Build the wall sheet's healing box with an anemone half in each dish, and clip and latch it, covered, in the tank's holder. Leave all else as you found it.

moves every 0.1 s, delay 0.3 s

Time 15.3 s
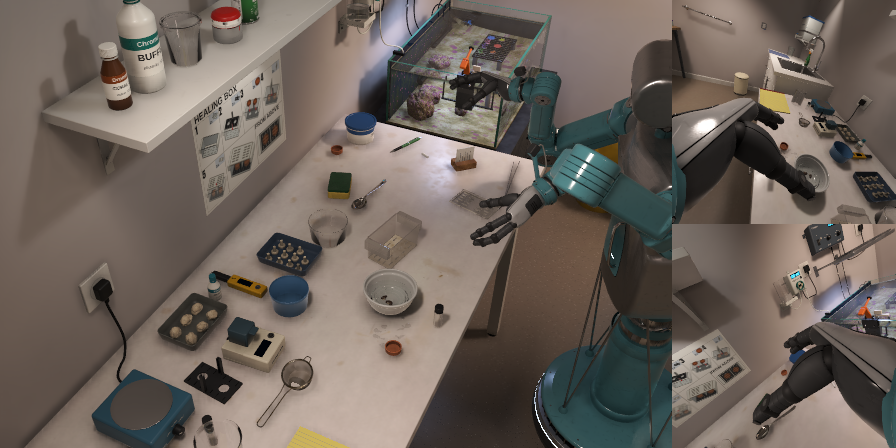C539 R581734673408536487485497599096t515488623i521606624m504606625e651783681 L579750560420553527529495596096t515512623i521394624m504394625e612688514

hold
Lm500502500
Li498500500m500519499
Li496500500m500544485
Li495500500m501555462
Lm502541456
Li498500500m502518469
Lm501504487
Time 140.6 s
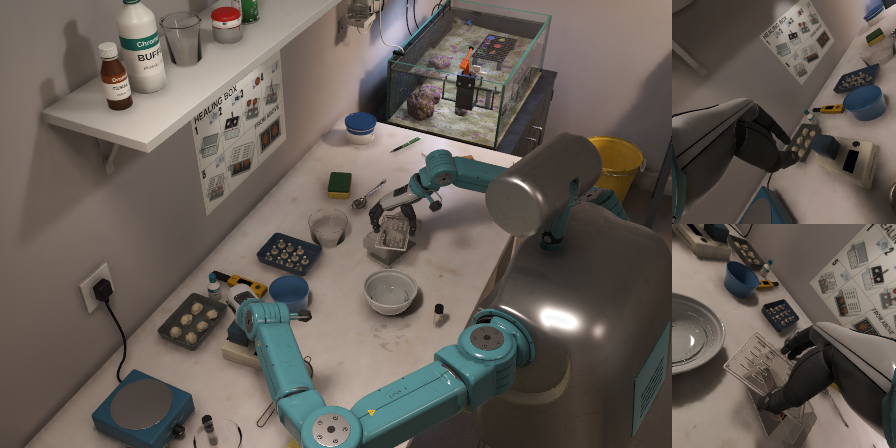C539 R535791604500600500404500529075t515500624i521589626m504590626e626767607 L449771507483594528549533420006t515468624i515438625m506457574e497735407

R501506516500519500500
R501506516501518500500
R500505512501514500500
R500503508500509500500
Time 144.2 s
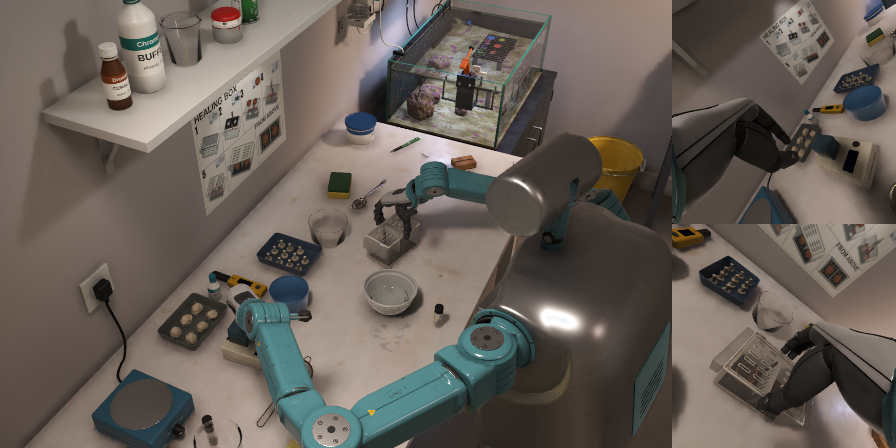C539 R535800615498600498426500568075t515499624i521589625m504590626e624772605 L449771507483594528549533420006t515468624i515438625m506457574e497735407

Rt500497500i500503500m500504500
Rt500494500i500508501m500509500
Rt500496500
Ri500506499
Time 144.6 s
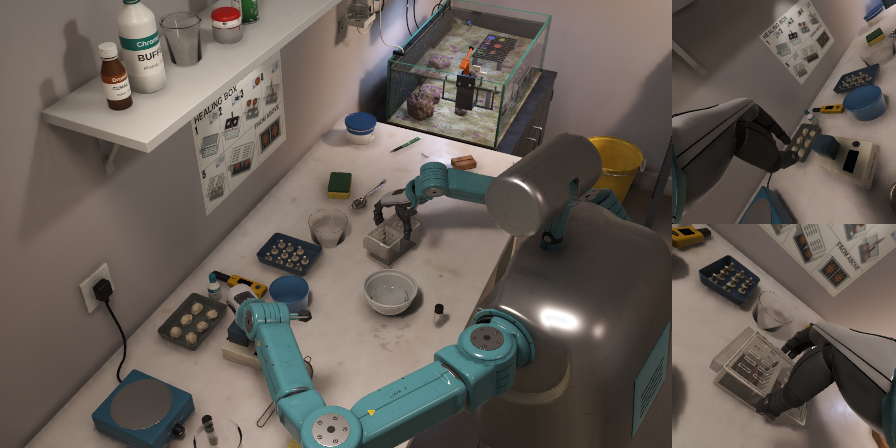C539 R535800615498600498426500568081t515496624i521592625m504593626e624772605 L449771507483594528549533420006t515468624i515438625m506457574e497735407

hold
R500498500
R500495500e500495503
R500491500
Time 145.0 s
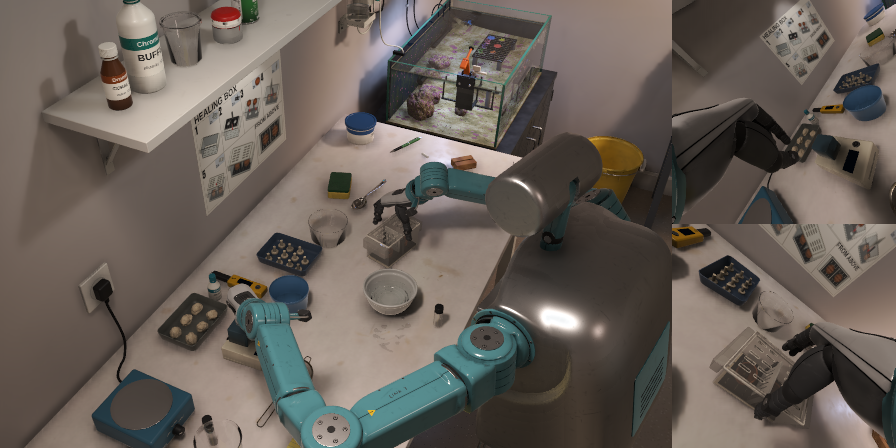C539 R535800615498600498426500568092t515492624i521598627m504601626e624772605 L449771507483594528549533420006t515468624i515438625m506457574e497735407

R500486501
R500484500
R500487500
R500491500
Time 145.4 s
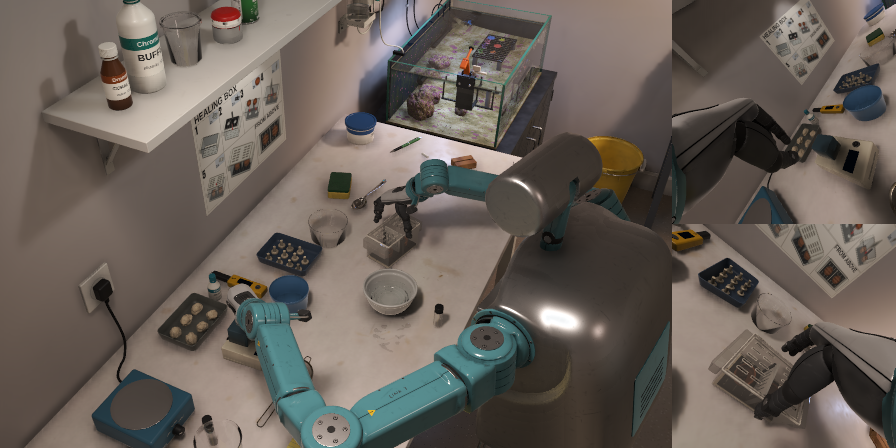C539 R535797615498600498427500568092t515492624i521597627m504601626e624770605 L449771507483594528549533420006t515468624i515438625m506457574e497735407

hold
R500499500
hold
hold
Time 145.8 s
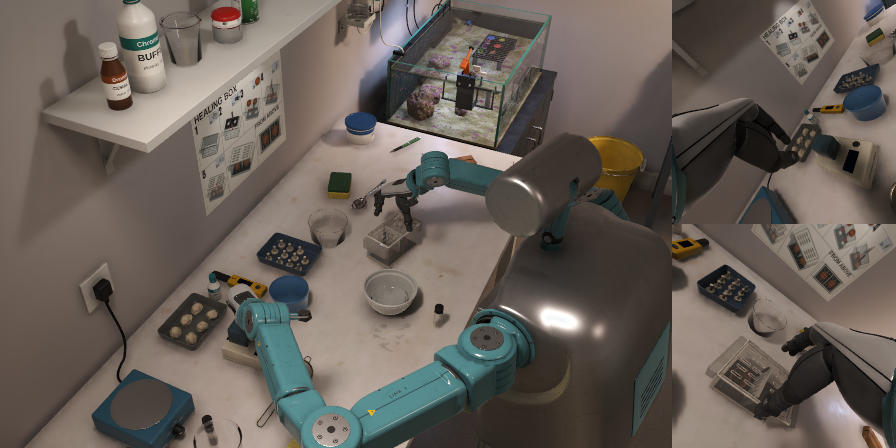C539 R535792615498600499426500568092t515492624i521597627m504601626e623768606 L449771507483594528549533420006t515468624i515438625m506457574e497735407

hold
R501502499503500503500t500497499i500507498m500504499
R501504498506500505500
R502506498508500507500
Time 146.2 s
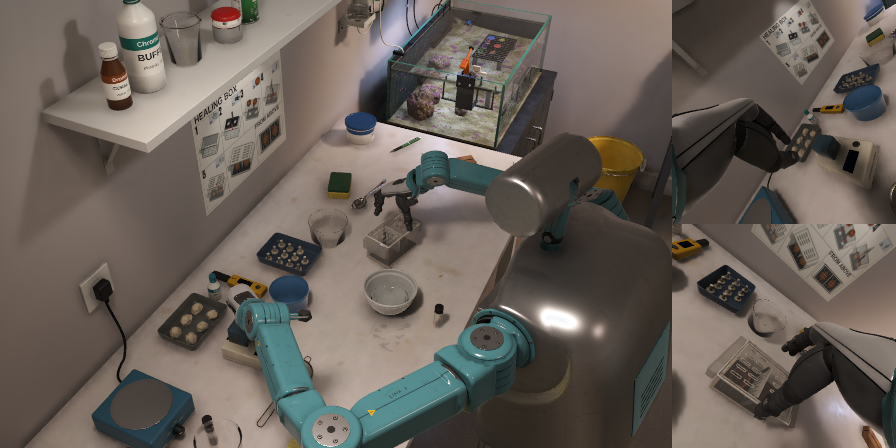C539 R535792615498600498426500568092t515492624i521597627m504601626e623768606 L449771507483594528549533420006t515468624i515438625m506457574e497735407

R502509497508500507500t500499500
R502513498506500505500
R501516499
R500518500501500501500
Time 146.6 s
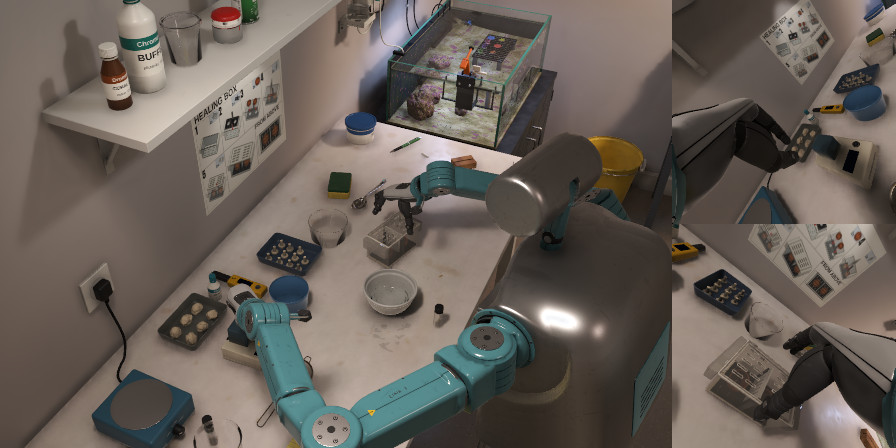C539 R535795614489599509427486567096t515489623i521603625m504605625e628771605 L449771507483594528549533420006t515468624i515438625m506457574e497735407

R500518500
R500514499
R500510499
R500505500
